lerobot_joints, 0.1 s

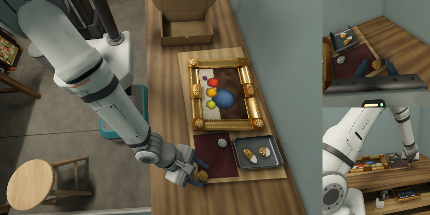R joints -36 43 106 130 26 31, 562 463 60, 37 69 -63, 88 -48 0, 50. Torso joints 508. Base. Camera 541 362 617, -39 -2 -92, 7 100 -6
{"j1.pos": -36.4, "j2.pos": 42.5, "j3.pos": 106.4, "j4.pos": 130.0, "j5.pos": 25.7, "j6.pos": 30.8, "grip.pos": 46, "t1.pos": 507.7, "forward.pos": 0.0, "left.pos": 0.0, "turn_left.pos": 0.0}

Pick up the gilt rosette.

{"j1.pos": -36.6, "j2.pos": 43.1, "j3.pos": 105.9, "j4.pos": 130.3, "j5.pos": 25.7, "j6.pos": 30.6, "grip.pos": 46, "t1.pos": 507.6, "forward.pos": 0.1, "left.pos": 0.0, "turn_left.pos": 0.0}
